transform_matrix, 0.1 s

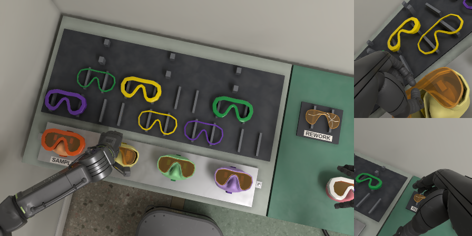R 483 -318 293, -1 46 -89, 100 3 0, 81, tips 12 -9 104, 18 87 105, 3 88 106, -10 88 102, -23 85 88. L 465 295 98, -20 0 -98, -98 -1 20, 0, tips 15 -29 90, 16 -47 92, 5 -37 56, -8 -35 50, -18 -34 45. Base. Camera 446 114 1146, 14 2 -99, 21 -98 1
right matrix: -0.022 1.000 -0.015 0.483 0.889 0.027 0.457 -0.318 0.457 -0.003 -0.890 0.293; gripper: 0.081; thumb: 0.012 -0.009 0.104; index: 0.018 0.087 0.105; middle: 0.003 0.088 0.106; ring: -0.010 0.088 0.102; little: -0.023 0.085 0.088
left matrix: 0.009 -0.979 -0.203 0.465 -1.000 -0.009 -0.003 0.295 0.001 0.203 -0.979 0.098; gripper: 0.000; thumb: 0.015 -0.029 0.090; index: 0.016 -0.047 0.092; middle: 0.005 -0.037 0.056; ring: -0.008 -0.035 0.050; little: -0.018 -0.034 0.045
base: 0.000 0.000 0.000

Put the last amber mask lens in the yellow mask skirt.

right matrix: -0.023 1.000 -0.014 0.483 0.889 0.027 0.457 -0.318 0.457 -0.003 -0.889 0.293; index: 0.018 0.086 0.105; ring: -0.010 0.089 0.102; little: -0.023 0.086 0.087
left matrix: 0.026 -0.978 -0.207 0.465 -1.000 -0.029 0.010 0.295 -0.016 0.207 -0.978 0.091; thumb: 0.016 -0.032 0.089; index: 0.016 -0.044 0.090; middle: 0.005 -0.037 0.055; ring: -0.008 -0.035 0.049; little: -0.018 -0.034 0.046
